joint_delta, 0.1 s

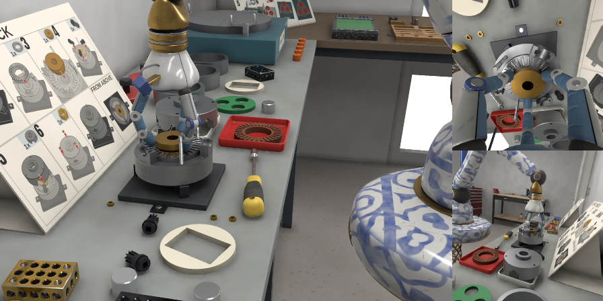R joints 8 27 12 98 -6 56 43, 531 8 92, 0 0 -100, 80 -60 0, 51, tips 0 -33 146, 29 17 146, -30 18 146. Torso joints 450. Base. Camera 264 733 426, 21 -88 -42, -97 -24 0

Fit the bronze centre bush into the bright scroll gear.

R500500500501500498499487t500500500i499499500m501499500 B500500500
